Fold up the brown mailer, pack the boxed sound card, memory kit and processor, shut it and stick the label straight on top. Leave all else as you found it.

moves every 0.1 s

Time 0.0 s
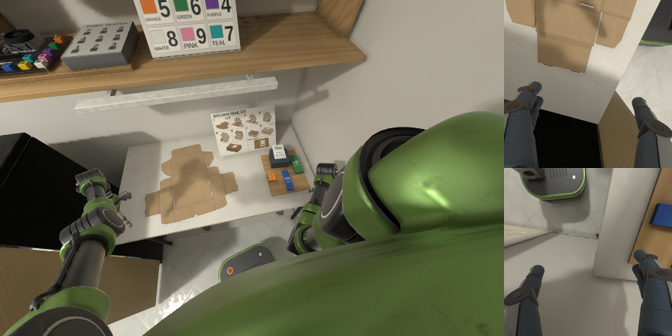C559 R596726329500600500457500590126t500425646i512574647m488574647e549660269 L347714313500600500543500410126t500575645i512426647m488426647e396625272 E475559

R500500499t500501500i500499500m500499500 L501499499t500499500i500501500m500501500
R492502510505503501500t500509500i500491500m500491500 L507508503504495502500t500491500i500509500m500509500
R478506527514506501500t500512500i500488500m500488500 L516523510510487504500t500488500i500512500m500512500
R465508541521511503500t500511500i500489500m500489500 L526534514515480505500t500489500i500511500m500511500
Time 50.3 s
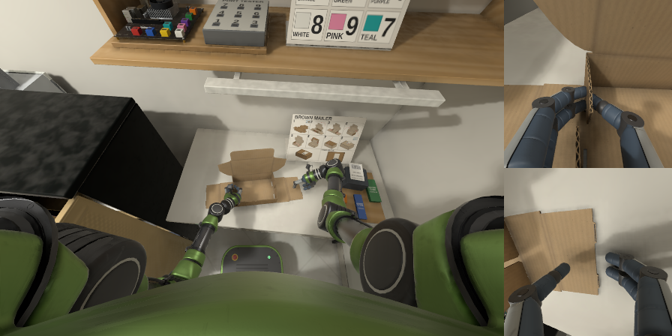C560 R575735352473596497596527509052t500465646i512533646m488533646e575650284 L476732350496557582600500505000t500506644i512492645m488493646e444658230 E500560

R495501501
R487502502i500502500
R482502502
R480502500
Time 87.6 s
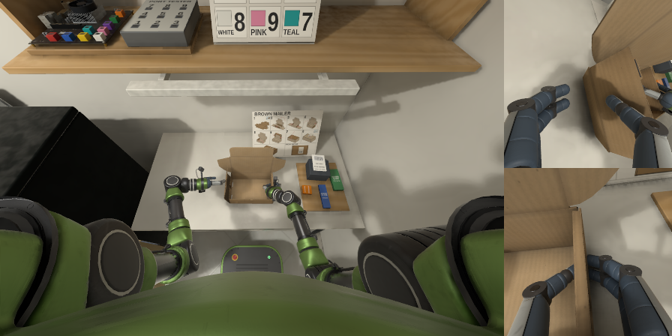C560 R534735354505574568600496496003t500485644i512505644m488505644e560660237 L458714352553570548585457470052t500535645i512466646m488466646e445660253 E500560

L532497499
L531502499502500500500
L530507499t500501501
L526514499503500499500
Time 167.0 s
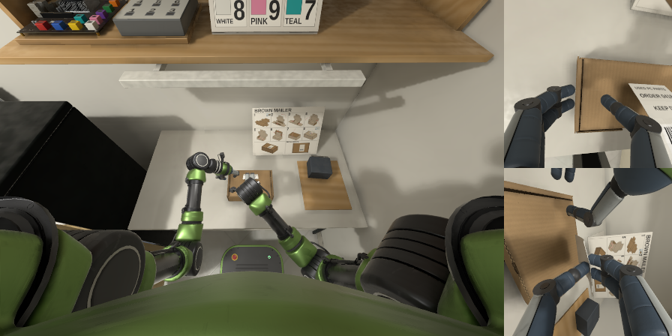C560 R501688342500557582500418557000t500494644i512508646m488508646e559660245 L474701352514597521599486498037t500527645i512473646m488473647e448659255 E500560

hold
hold
hold
R501498499
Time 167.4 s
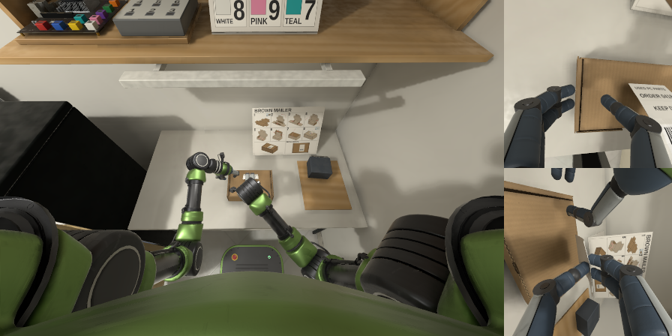C560 R501688342500557582500418557000t500494644i512508646m488508646e559660245 L474701352514597521599486498037t500527645i512473646m488473647e448659255 E500560

hold
Rt500504499m500493497
hold
hold
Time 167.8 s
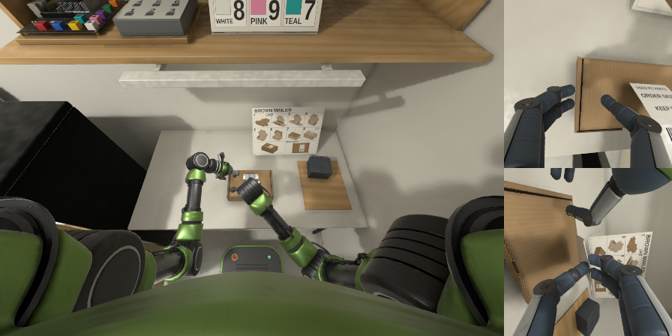C560 R501687342500557582500418557000t500494645i512508646m488507646e559660245 L473701352514597521599486498037t500527645i512473646m488473647e448659255 E500560

R500505504500499500500
R500510509500499499500
R499514513
R499514513500499499500
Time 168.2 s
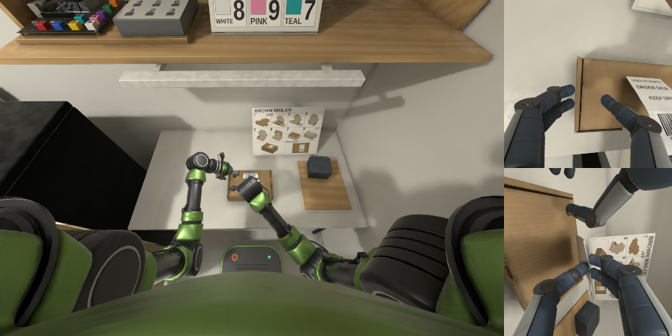C560 R501690345500557582499418557000t500494645i512508646m488507646e558660246 L473701352514597521599486498037t500527645i512473646m488473647e448659255 E500560

R500516510500499499500
R500517506
R500517497
R500517490 L503499500499500501500
